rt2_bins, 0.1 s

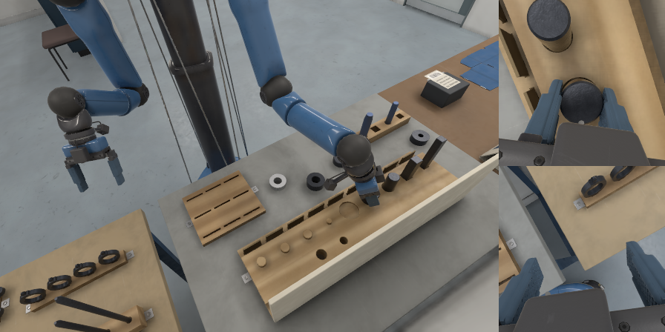R 416 -261 205, 50 0 -87, 0 -100 0, 94. L 536 484 72, 7 40 -91, 98 -18 0, 42. Base. Camera 886 148 760, -62 0 -79, 15 98 -11

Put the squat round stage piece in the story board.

0 128 128 128 128 128 128 0 128 128 127 128 128 128 167 128 128 128
